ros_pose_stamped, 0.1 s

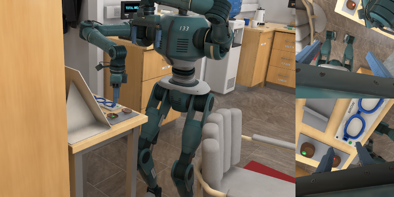R 455 -85 58, 0 -2 -100, -86 -51 1, 52. L 352 -10 304, 0 0 -100, 0 -100 0, 110. Base. Camera 1508 705 564, -80 -48 -36, -53 85 5
right_pose: {position: {x: 0.4552, y: -0.0846, z: 0.0576}, orientation: {x: 0.869, y: -0.494, z: 0.005, w: 0.006}}
right_gripper: {position: 0.0516}
left_pose: {position: {x: 0.3521, y: -0.0099, z: 0.3041}, orientation: {x: 1.000, y: 0.000, z: 0.000, w: 0.000}}
left_gripper: {position: 0.1100}
base: {forward: 0.0000, left: 0.0000, turn_left: 0.000}

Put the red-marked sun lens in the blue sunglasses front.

right_pose: {position: {x: 0.4620, y: -0.0490, z: 0.0596}, orientation: {x: 0.756, y: -0.654, z: 0.006, w: 0.001}}
left_pose: {position: {x: 0.3521, y: -0.0097, z: 0.3042}, orientation: {x: 1.000, y: 0.000, z: 0.000, w: 0.001}}
base: {forward: -0.0001, left: 0.0000, turn_left: 0.000}
